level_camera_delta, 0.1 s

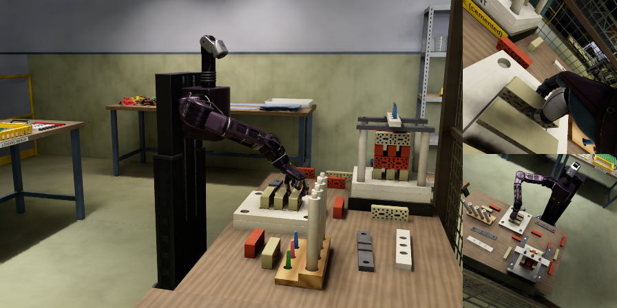R 227 488 1597, 0 100 0, 96 0 -29, 25, tips 12 21 104, 19 58 105, 6 58 105, -8 36 48, -18 35 43. Base. Camera 586, 0 21 98, 100 0 0

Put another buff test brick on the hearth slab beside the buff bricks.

R500501500500500500502t500498500i500502500m500502500r500500500l500500500 B500500500
